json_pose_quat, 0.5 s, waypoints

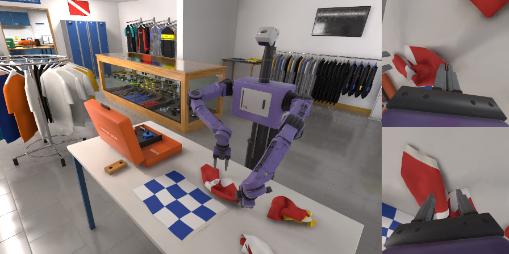R 442 12 66, 0 0 -100, -61 79 0, 52. L 576 241 50, -33 -37 -87, 62 60 -50, 6. Base. Camera 1297 604 776, -65 -64 -41, -71 71 2
{"right": {"position": [0.442, 0.012, 0.066], "rotation": [0.000, -0.322, 0.947, -0.001], "gripper": 0.052}, "left": {"position": [0.576, 0.241, 0.050], "rotation": [0.085, -0.372, -0.891, 0.245], "gripper": 0.006}, "base": [0.000, 0.000, 0.000]}

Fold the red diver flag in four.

{"right": {"position": [0.442, 0.011, 0.067], "rotation": [0.000, -0.326, 0.945, 0.000]}, "left": {"position": [0.576, 0.241, 0.049], "rotation": [0.081, -0.378, -0.890, 0.242], "gripper": 0.000}}
